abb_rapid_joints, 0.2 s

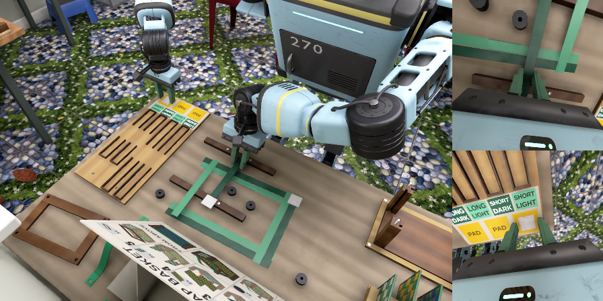R joints 97 96 -101 130 70 -65 37, 291 -440 26, 0 0 -100, 1 -100 0, 40. L joints 111 -5 -112 98 66 -75 111, 392 -89 18, 25 0 -97, 1 -100 0, 18. Torso joints 404. Base. Camera 881 183 758, -53 -34 -78, -54 84 0
T_ROB_R: MoveAbsJ [96.8,96.1,-101.1,129.8,70.5,-65.0,37.3], vmax, fine, tool0;
T_ROB_R: g_MoveTo 40.3;
T_ROB_L: MoveAbsJ [110.6,-5.2,-111.8,97.8,65.8,-74.9,110.8], vmax, fine, tool0;
T_ROB_L: g_MoveTo 18.5;
Set_torso [404.1];
Set_base [0.0,0.0,0.0];

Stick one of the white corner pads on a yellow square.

T_ROB_R: MoveAbsJ [96.9,96.3,-101.0,130.1,70.6,-65.2,37.3], vmax, fine, tool0;
T_ROB_L: g_MoveTo 14.4;
Set_base [-0.2,-0.1,0.0];
